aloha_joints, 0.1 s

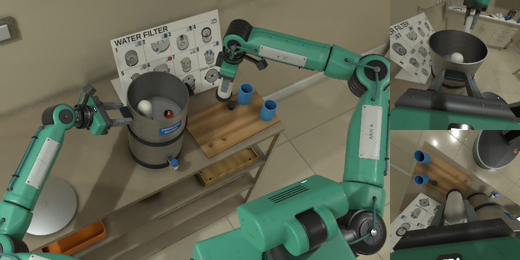R joints 116 30 -111 85 -68 85 -2, 654 -165 294, 0 -1 -100, -78 62 -1, 44. L joints 72 54 -66 94 127 -57 126, 647 176 275, 14 -87 -46, -99 -16 0, 50. Torso joints 639. Base. Camera -99 349 1374, 48 -27 -84, -36 -93 10
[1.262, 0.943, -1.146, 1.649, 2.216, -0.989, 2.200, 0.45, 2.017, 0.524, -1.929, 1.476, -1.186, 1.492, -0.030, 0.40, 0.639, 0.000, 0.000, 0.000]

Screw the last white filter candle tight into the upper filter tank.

[1.263, 0.944, -1.148, 1.650, 2.213, -0.986, 2.206, 0.36, 2.045, 0.452, -1.872, 1.394, -1.149, 1.570, -0.151, 0.31, 0.639, 0.000, 0.000, 0.000]
